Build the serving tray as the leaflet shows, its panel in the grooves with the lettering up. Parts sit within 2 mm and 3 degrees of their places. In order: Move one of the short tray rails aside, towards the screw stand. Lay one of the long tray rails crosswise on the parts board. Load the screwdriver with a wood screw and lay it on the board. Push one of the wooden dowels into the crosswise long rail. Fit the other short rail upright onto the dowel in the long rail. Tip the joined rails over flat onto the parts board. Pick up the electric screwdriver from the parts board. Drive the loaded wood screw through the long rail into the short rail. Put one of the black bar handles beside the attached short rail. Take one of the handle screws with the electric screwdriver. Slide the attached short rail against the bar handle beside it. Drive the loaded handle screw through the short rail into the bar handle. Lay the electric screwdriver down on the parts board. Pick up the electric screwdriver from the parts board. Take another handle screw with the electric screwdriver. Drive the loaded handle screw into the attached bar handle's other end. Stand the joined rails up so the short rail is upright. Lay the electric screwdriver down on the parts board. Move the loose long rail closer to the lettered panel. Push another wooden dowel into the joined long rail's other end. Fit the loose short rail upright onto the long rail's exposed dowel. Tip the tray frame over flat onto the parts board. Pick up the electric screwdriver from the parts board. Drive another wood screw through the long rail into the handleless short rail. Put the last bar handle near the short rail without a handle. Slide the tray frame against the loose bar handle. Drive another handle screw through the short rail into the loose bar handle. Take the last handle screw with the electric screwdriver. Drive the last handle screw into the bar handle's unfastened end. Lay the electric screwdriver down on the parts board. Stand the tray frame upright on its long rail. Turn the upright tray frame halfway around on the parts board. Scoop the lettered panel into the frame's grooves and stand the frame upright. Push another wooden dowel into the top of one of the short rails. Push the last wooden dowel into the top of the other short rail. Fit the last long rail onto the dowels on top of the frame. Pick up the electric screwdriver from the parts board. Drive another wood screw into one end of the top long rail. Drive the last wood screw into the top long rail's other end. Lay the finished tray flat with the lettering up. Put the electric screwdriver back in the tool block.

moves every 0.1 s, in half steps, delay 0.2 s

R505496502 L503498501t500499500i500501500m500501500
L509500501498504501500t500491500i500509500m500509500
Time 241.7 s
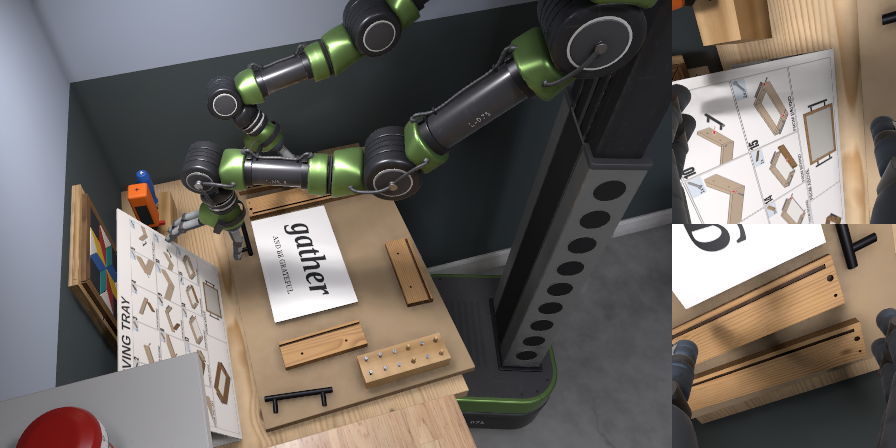C550 R450739494500600500400500505126t500425646i512574647m488574647e511656519 L420736439452588503588548495126t500575645i512426647m488426647e518673434

L520502501496512501500t500488500i500512500m500512500
L534504501494522500500t500489500i500511500m500511500
L549508500491532499500t500489500i500511500m500511500
L558510501491540499500t500489500i500511500m500511500
L564512501489544500500t500489500i500511500m500511500
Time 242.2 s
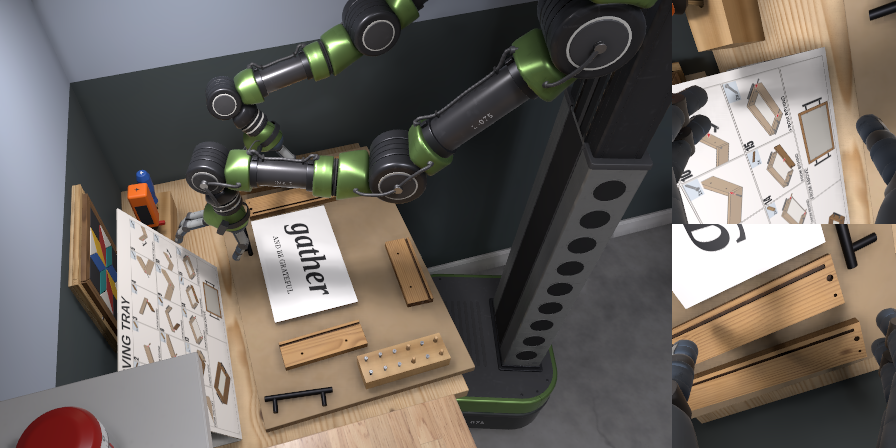C550 R450739494500600500400500505126t500425646i512574647m488574647e511655519 L424737439453588505587548485105t500562646i512440647m488440647e522677434

L566512500489546498500t500489500i500511500m500511500
L566512500487546498500t500495500i500504500m500504500
L566512500487546498500t500480499i500515500m500515500
L566512502487546498500t500496500i500503500m500503500
L566510502489546498500t500481498i500515499m500515499
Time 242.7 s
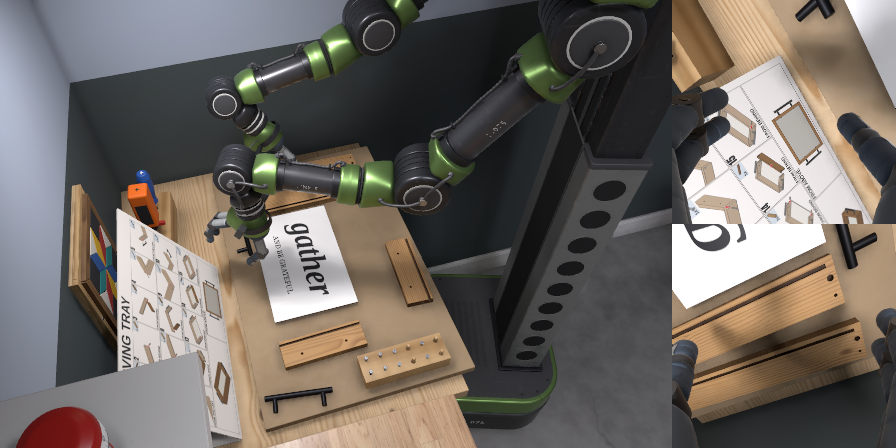C550 R450739494500600500400500505126t500425646i512574647m488574647e511655519 L438740439457589513576544452068t500542646i512457647m488457647e534685434

L566508502489546500500t500508500i500496500m500496500
L566508500489546500500t500508500
L566506500487546500500i500492500m500492500
L566506500487546498500
L566504502487546498500
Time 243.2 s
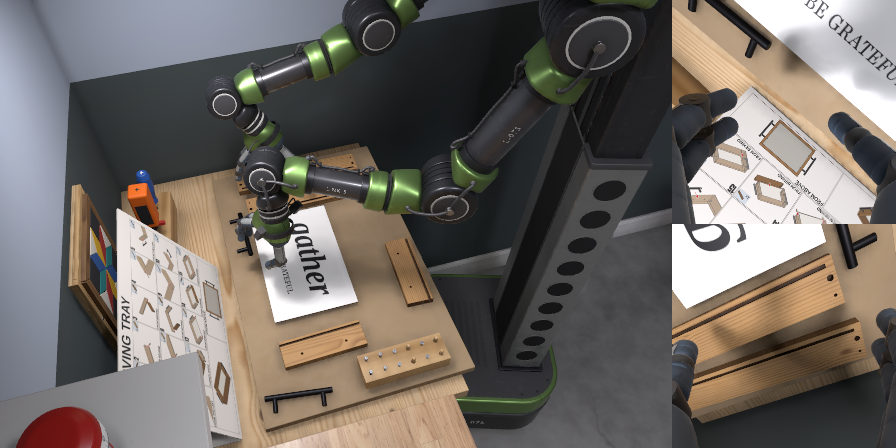C550 R450739494500600500400500505126t500425646i512574647m488574647e511655519 L451742440463591519556538426074t500546646i512455647m488455647e547692434

L566504502487546498500
L566502502487546498500
L568502501487544498500
L568502501489546500500
L568502501489546500500
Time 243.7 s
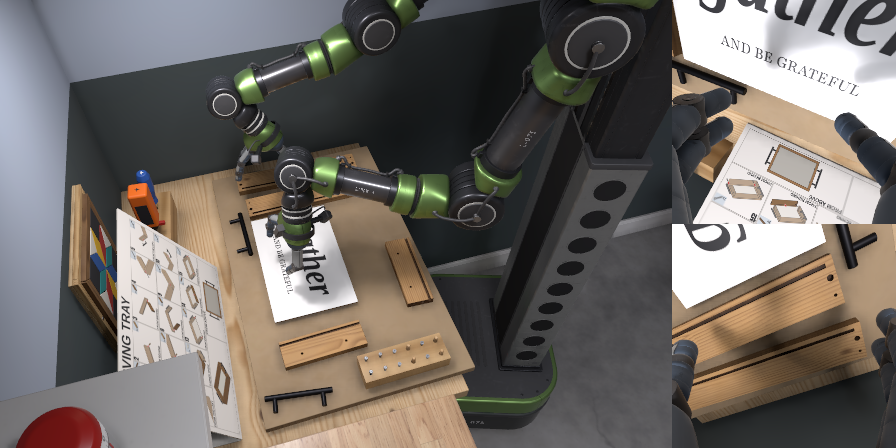C550 R450739494500600500400500505126t500425646i512574647m488574647e511655519 L465743440471593522529530409076t500547646i512454647m488454647e560696434

L568500499489546500500
L566500502487546498500
L566500502487546498500
L566500502487546498500
L568500501489546500500
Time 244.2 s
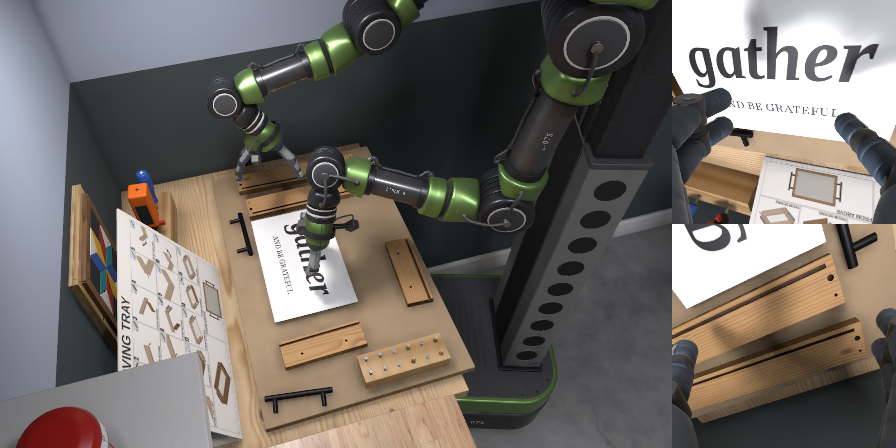C550 R450739494500600500400500505126t500425646i512574647m488574647e511655519 L478743440479595522497522402076t500547646i512454647m488454647e574698432

L568500501489546500500
L568500501489546500500
L566502502489546498500
L566502502489546498500
L566504502487546498500
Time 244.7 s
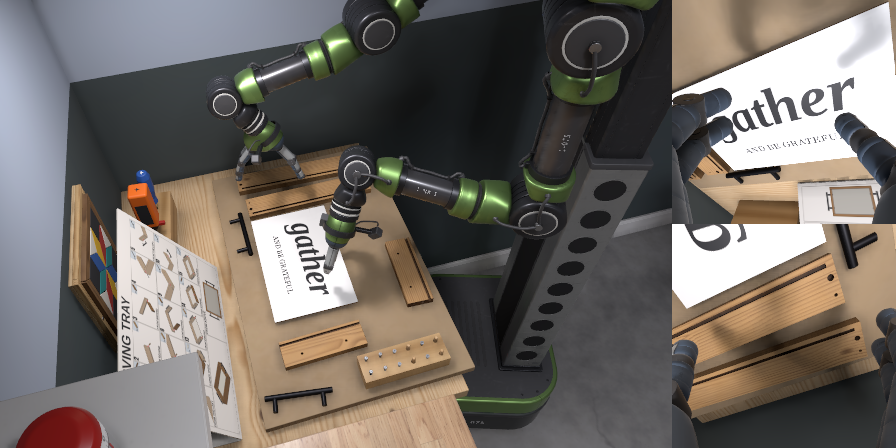C550 R450738494500600500400500505126t500425646i512574647m488574647e511655519 L491744440486597520469515406076t500547646i512454647m488454647e589698430

L567504504487546500500
L567506504487546500500
L567506504489546500500
L566508502489546500500
L566508502489546498500
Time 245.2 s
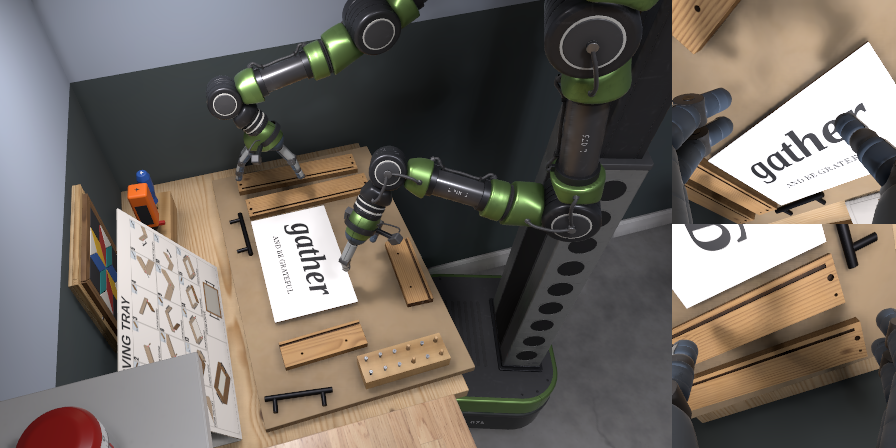C550 R450738494500600500400500505126t500425646i512574647m488574647e511655519 L506745440494599514437507423076t500547646i512454647m488454647e603695426

L566510502489546498500
L566510502489546500500
L566512502489546500500
L566512502489546500500
L565512502489544500500
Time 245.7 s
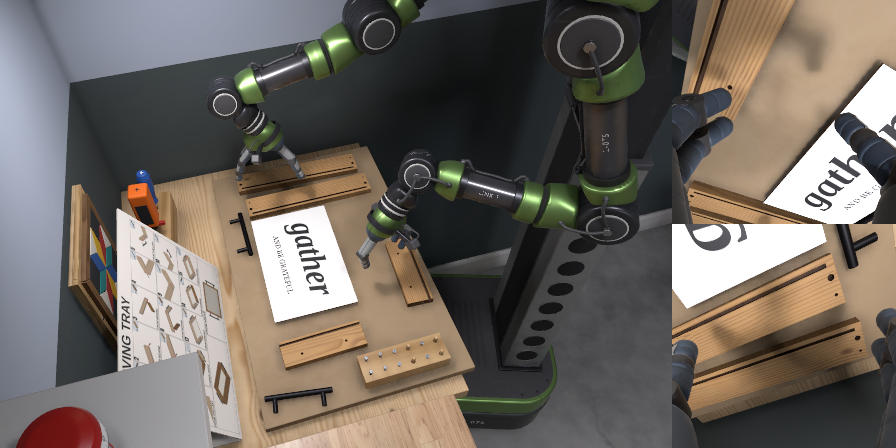C550 R450738494500600500400500505126t500425646i512574647m488574647e511655519 L518747440498600508417503444076t500547646i512454647m488454647e616691420

L561512504489542500500
L552510503491536499500
L541508502494528500500
L528506501496518499500
hold
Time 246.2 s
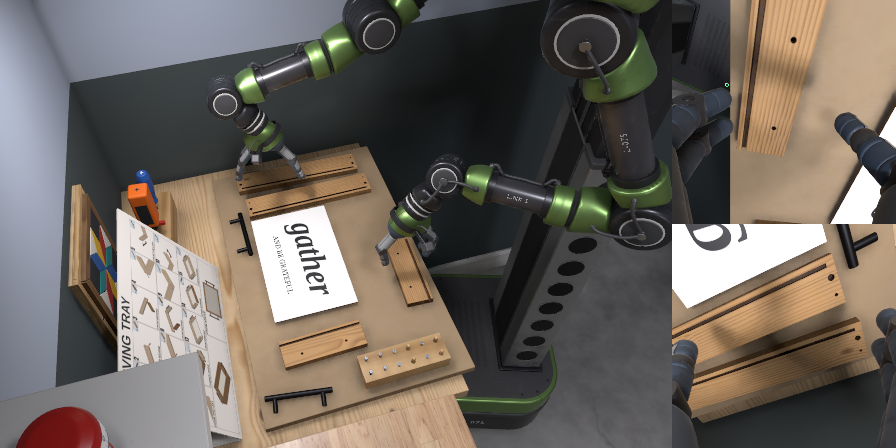C550 R450738494500600500400500505126t500425646i512574647m488574647e511654519 L529750440500600501405500470076t500547646i512454647m488454647e626685412

hold
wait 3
L503498503
L505498502
hold
hold
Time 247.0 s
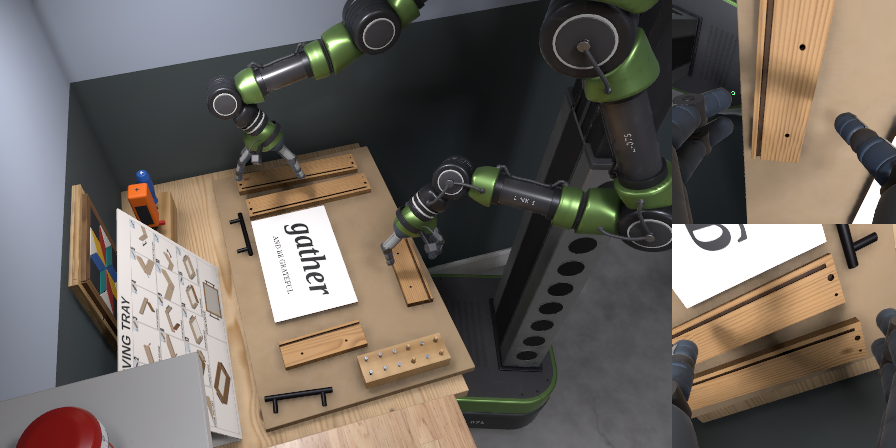C550 R450738494500600500400500505126t500425646i512574647m488574647e511654519 L531750440500600500404500473076t500547646i512454647m488454647e627684411

hold
L501518504500504500500
L499538504500506500500t500492500i500506500m500506500
L499556504500506500500t500498500i500502500m500502500
L499562504500506500500t500489499i500508500m500508500
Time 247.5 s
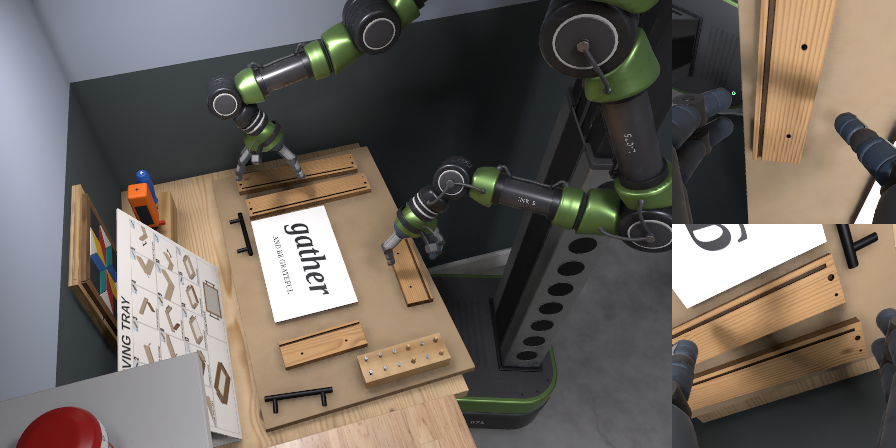C550 R450738494500600500400500505126t500425646i512574647m488574647e511654519 L531754441500600500403500475071t500544646i512456647m488456647e627684411

L501556504t500502500i500499500m500499500
L501546502i500499500m500499500
L501528502t500505500
hold
L503504501
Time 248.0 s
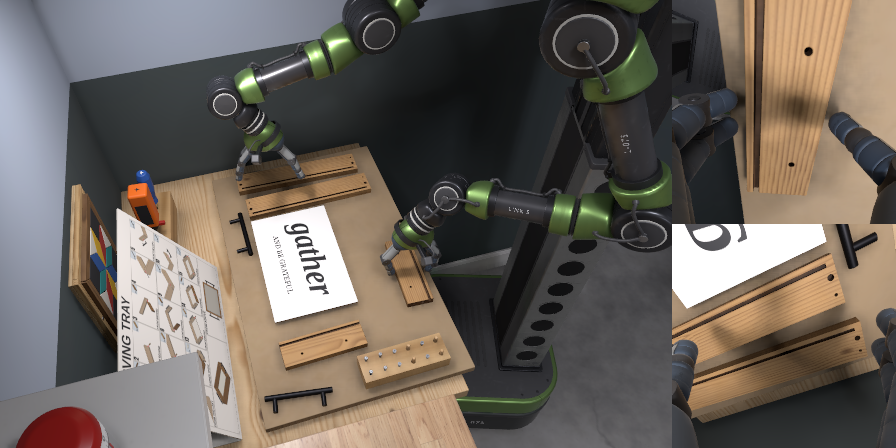C550 R450738494500600500400500505126t500425646i512574647m488574647e511655519 L531764441500600500403500477070t500544646i512457647m488457647e625685412

hold
hold
Lt500491500i500508500m500508500
Lt500488500i500512500m500512500
Lt500488500
Lt500491499i500506499m500506499
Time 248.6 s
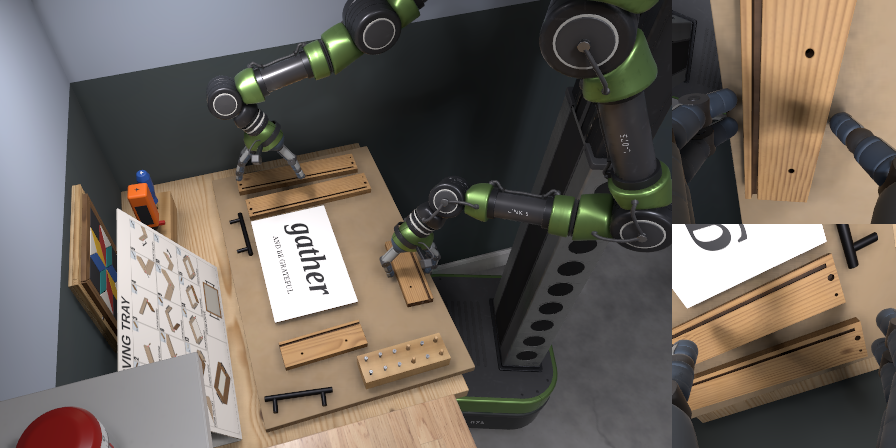C550 R450738494500600500400500505126t500425646i512574647m488574647e511655519 L531764441500600500403500477059t500539646i512462647m488462647e625685412

Lt500477493i500517496m500517496
Lt500463486i500528492m500528492
Lt500462484i500531491m500531491
Lt500461484i500534489m500534489
hold
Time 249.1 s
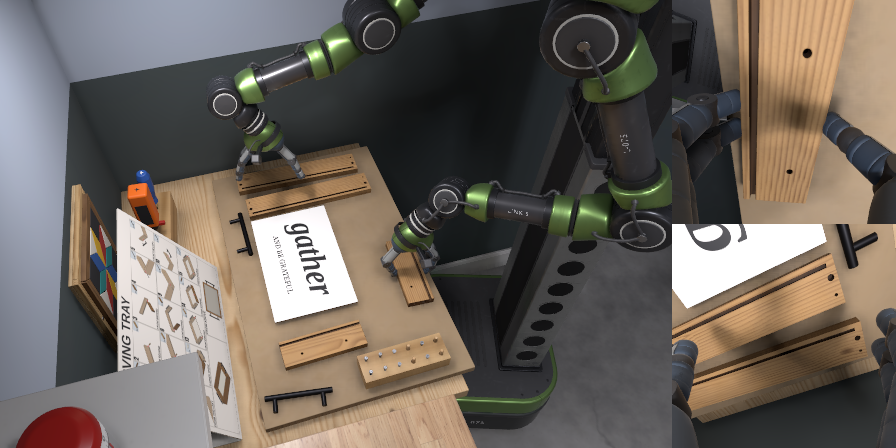C550 R450738494500600500400500505126t500425646i512574647m488574647e511655519 L531764441500600500403500477053t500534644i512464647m488464647e625685412

hold
hold
hold
hold
hold
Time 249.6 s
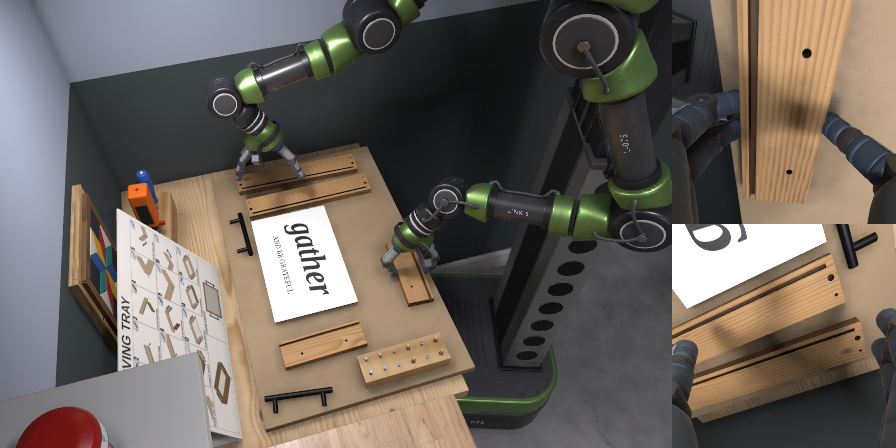C550 R450738494500600500400500505126t500425646i512574647m488574647e511655519 L531764441500600500403500477053t500534644i512464647m488464647e625685412

L503474501
L502452499500498500500
L502440493500486500500
L499448485500474500500
L498468477500462500500
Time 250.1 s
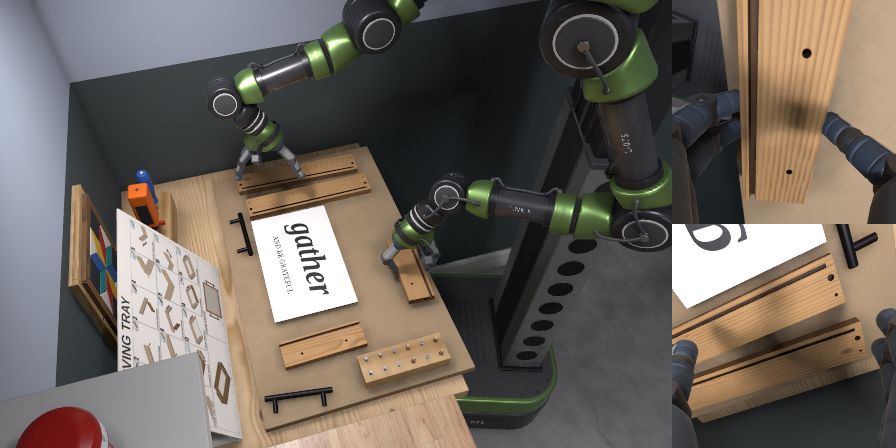C550 R450738494500600500400500505126t500425646i512574647m488574647e511655519 L531757440500600500403500474053t500534644i512464647m488464647e626685412

L496486472500454500500
L496496470498452501500
L496502470498450501500
L498502471498450501500
L498502471500450500500
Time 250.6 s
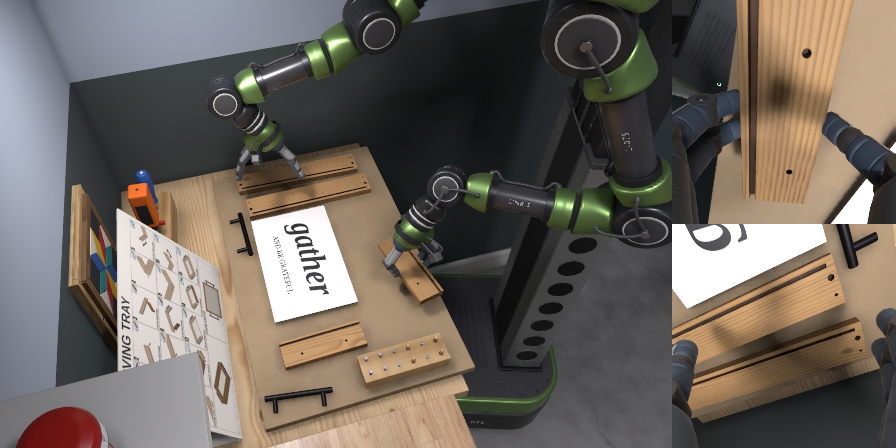C550 R450738494500600500400500505126t500425646i512574647m488574647e511654519 L530755435500600500415500447053t500534644i512464647m488464647e625686415

L498500471500450500500
L496502472500450500500
L498502471498450501500
L498502471498452501500
L496500472498452501500
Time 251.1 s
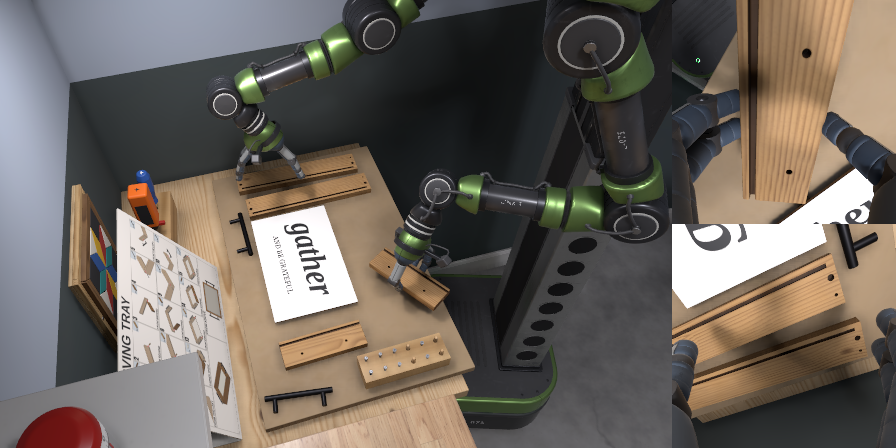C550 R450738494500600500400500505126t500425646i512574647m488574647e511655519 L529756428500600501442500419053t500534644i512464647m488464647e623688419

L496500472499452498500
L496500472499450498500
L498502471499450498500
L498502471500450500500
L496502472498450501500
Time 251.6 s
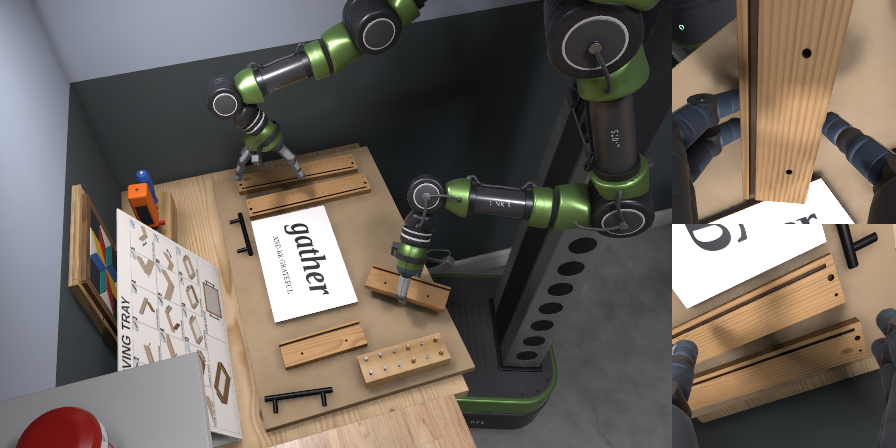C550 R450738494500600500400500505126t500425646i512574647m488574647e511655519 L528756422500600500470500405053t500534644i512464647m488464647e618690425

L497502469498450501500
L497502469498450501500
L497502469500452500500
L498504471500452500500
L497512473499458498500
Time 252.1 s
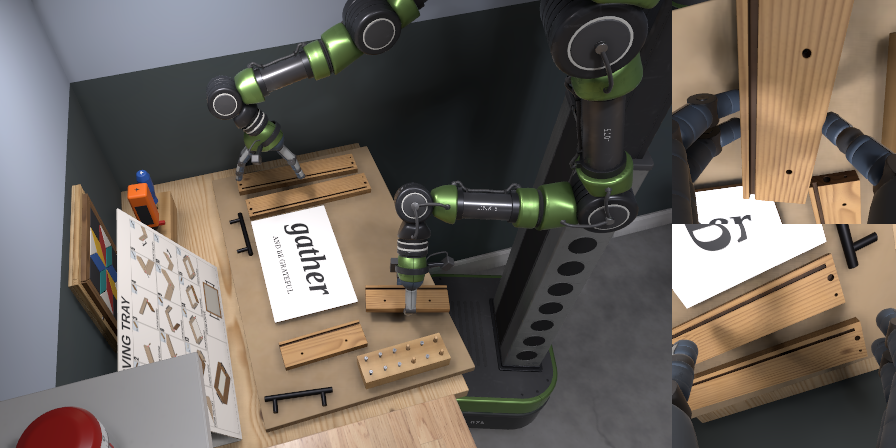C550 R450738494500600500400500505126t500425646i512574647m488574647e511655519 L527757415499600500509500400053t500534644i512464647m488464647e613693429

L499522479499464498500
L500532487
L502538493500488500500
L501528497
hold
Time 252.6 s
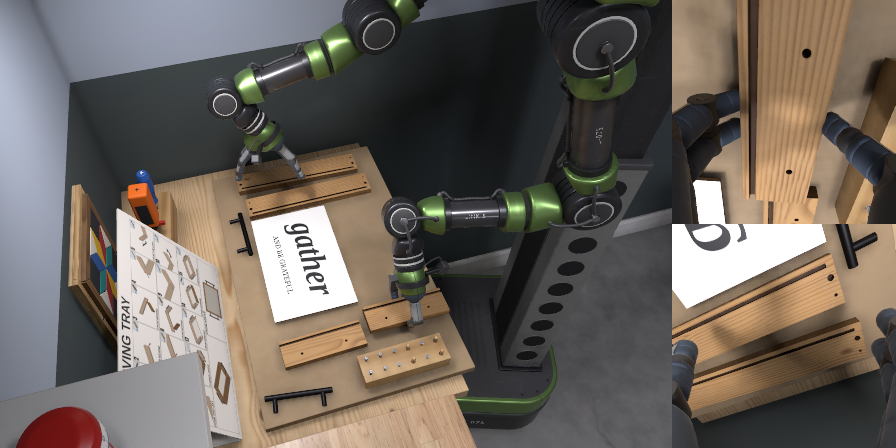C550 R450739494500600500400500505126t500425646i512574647m488574647e511655519 L527762412500600500528500404053t500534644i512464647m488464647e607694432

hold
hold
L503500501t500470491i500527493m500527493
Lt500490498i500509499m500509499
Lt500501500i500499500m500499500
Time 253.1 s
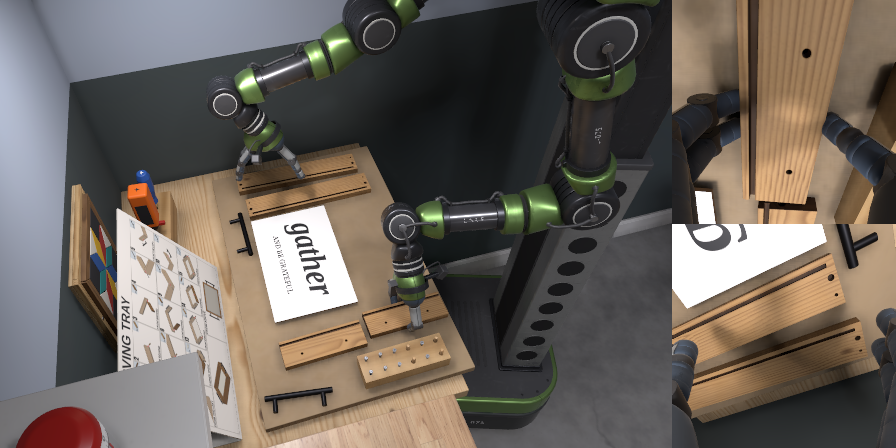C550 R450738494500600500400500505126t500425646i512574647m488574647e511655519 L527764412500600500528500404053t500534644i512464647m488464647e607695432

Lt500502500i500498500m500498500
Lt500502500i500497500m500497500
Lt500503500i500496500m500496500
Lt500509500i500492500m500492500
Lt500508501i500495500m500494500
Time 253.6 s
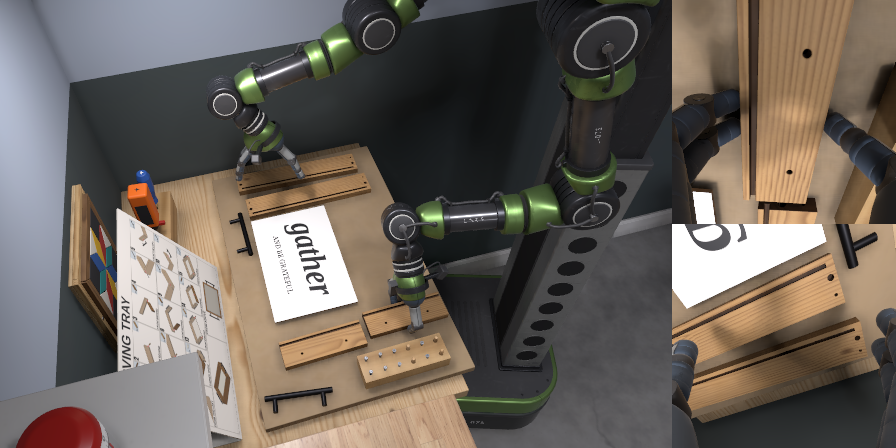C550 R450738494500600500400500505126t500425646i512574647m488574647e511655519 L527764412500600500528500404060t500538644i512461647m488461647e607695432

Lm500497500
hold
hold
hold
L501480502
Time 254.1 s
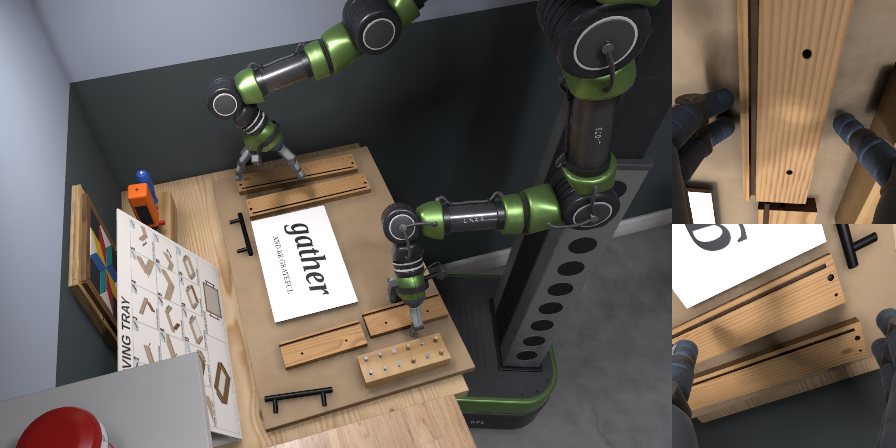C550 R450738494500600500400500505126t500425646i512574647m488574647e511655519 L527764412500600500528500404073t500546645i512456647m488455647e607695432

L501462502
L501448502
L503450501
L503466501
L503482501
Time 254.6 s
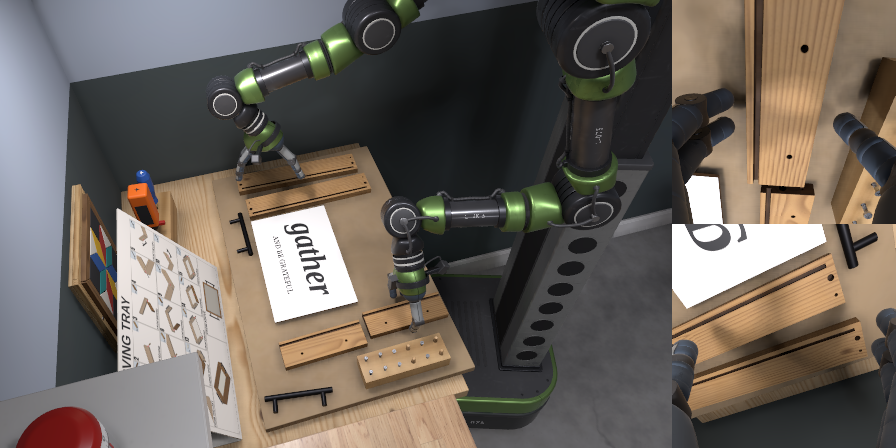C550 R450738494500600500400500505126t500425646i512574647m488574647e511655519 L526758412500600500528500404073t500546645i512456647m488455647e608694432

hold
hold
hold
L492498520498504505500
L483500540495508510500
L470500566493512517500
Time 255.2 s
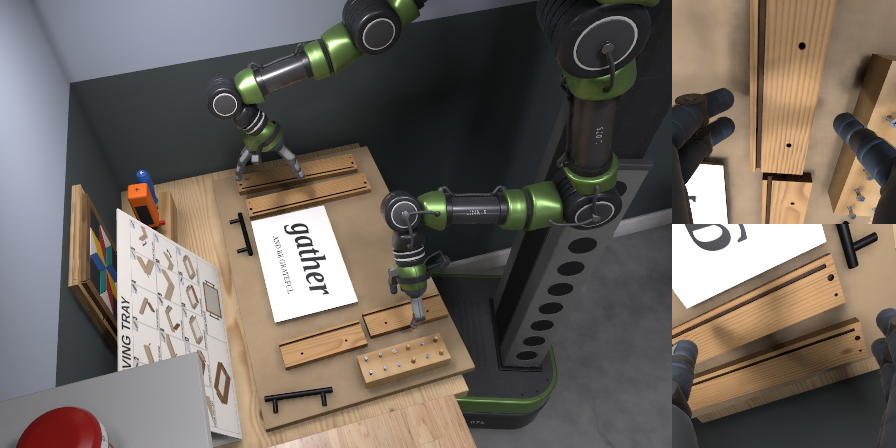C550 R450738494500600500400500505126t500425646i512574647m488574647e511655519 L526756412500600500528500404073t500546645i512456647m488455647e608694432

L460500584493516522500
L453502600493518528500
L447504608492518531500
L445506613492514532500
L444506616493510534500
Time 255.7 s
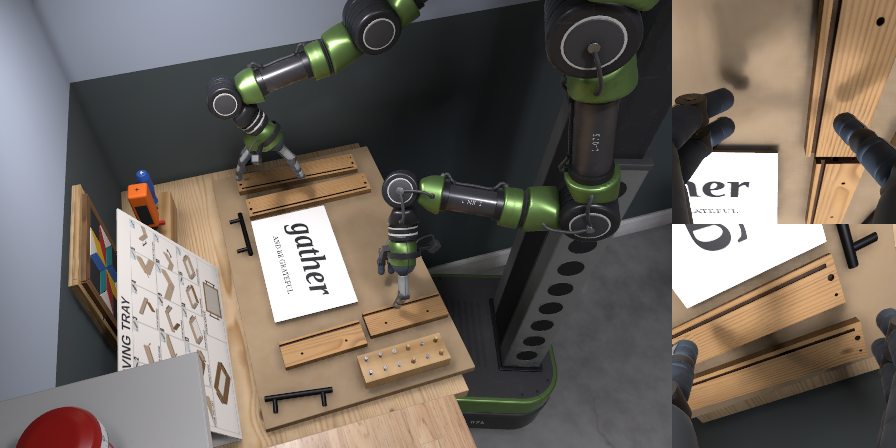C550 R450738494500600500400500505126t500425646i512574647m488574647e511655519 L516756431482598494517497401073t500546645i512456647m488455647e606695423

L444506616491506535500
L445506615493502534500
L449504607492500531500
L454502597494498525500
L462500579494498519500
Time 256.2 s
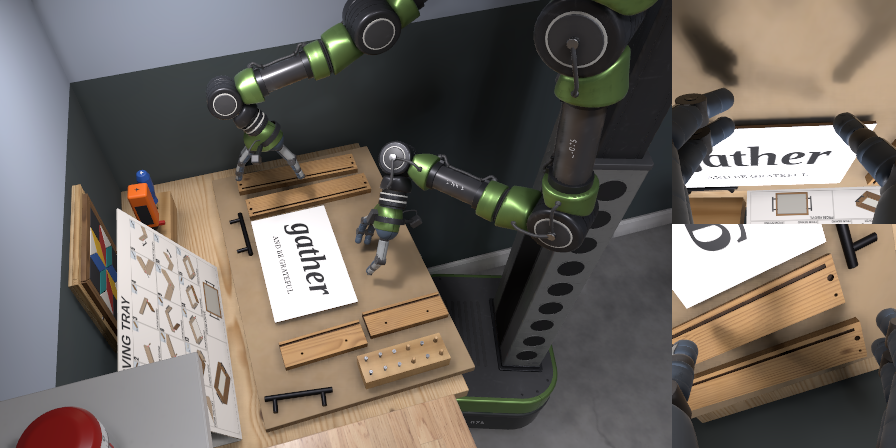C550 R450738494500600500400500505126t500425646i512574647m488574647e511655519 L505757451461591489515495401073t500546645i512456647m488455647e592697422

L472500559496498514500
L485500535
L493500517499500504500
L499498504501500502500
hold
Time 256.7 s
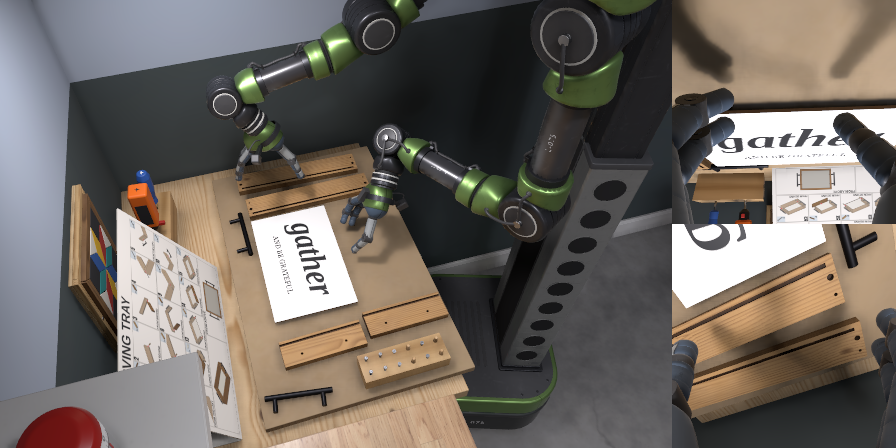C550 R450739495500600500400500505126t500425646i512574647m488574647e511655519 L499758463452587486517493402073t500546645i512456647m488455647e584698428

R504498501 L502498499
hold
hold
L498516501
L495532498
L488542496
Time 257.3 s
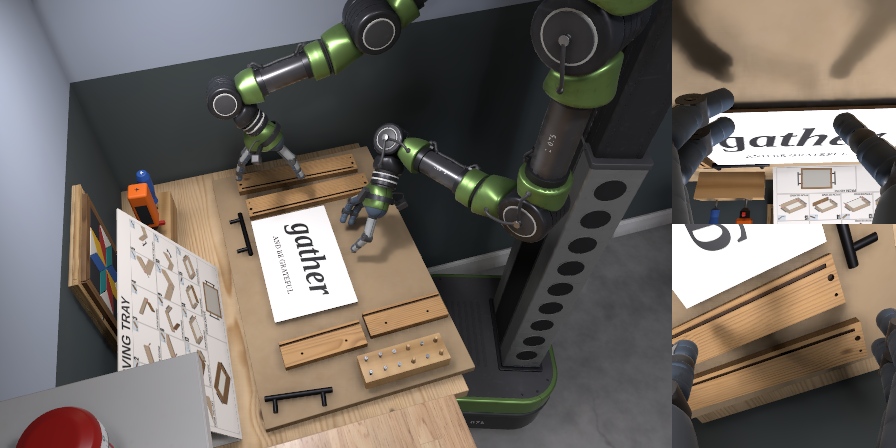C550 R450739495500600500400500505126t500425646i512574647m488574647e511655519 L499758463452587486517493402073t500546645i512456647m488455647e584698428

L485540493
L481528494
L478520491
L470516487
L466516487i500498503
